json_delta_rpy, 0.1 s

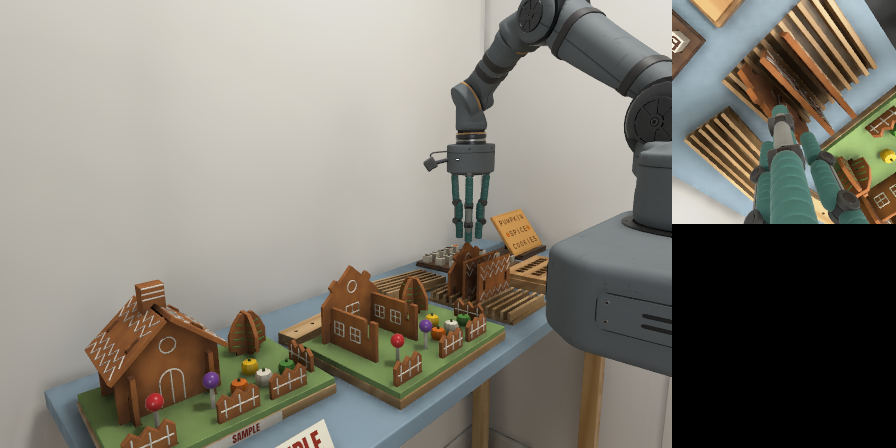R 519 -318 154, 1 0 -100, -100 2 -1, 32. Base. Camera -9 572 381, 72 -66 -19, -68 -73 -4

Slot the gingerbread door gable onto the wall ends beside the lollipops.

{"arm": {"position": {"x": -0.4, "y": 0.3, "z": -8.9}}}
